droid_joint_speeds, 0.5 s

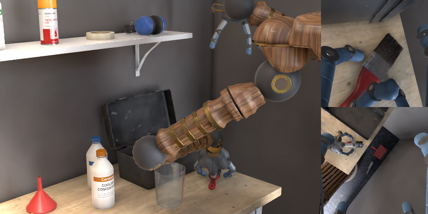R joints -51 115 72 106 70 100 -140, 628 -261 1454, 12 9 -99, -16 -98 -10, 195, tips 0 -110 179, 109 0 179, 0 109 179, -109 0 179. L joints 41 59 -114 117 -149 55 36, 557 -79 914, 33 -48 -81, 46 -67 58, 69, tips 0 115 178, 46 4 178, 0 26 114, -45 4 177. Torso joints 473. Camera -591 1370 1708, 69 -68 -26, -70 -71 -1

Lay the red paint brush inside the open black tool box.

[-0.01, 0.00, -0.01, 0.00, 0.00, 0.00, 0.00, 0.00, 0.000, 0.000, 0.000, 0.000, 0.000, 0.000, 0.000, 0.000, 0.000, 0.000, 0.000, 0.000, 0.01, 0.03, 0.03, 0.06, 0.03, 0.04, 0.01, 0.65, 0.000, 0.000, 0.000, 0.000, -0.001, 0.000, 0.000, 0.000, 0.000, -0.002, 0.000, -0.001, -0.001]
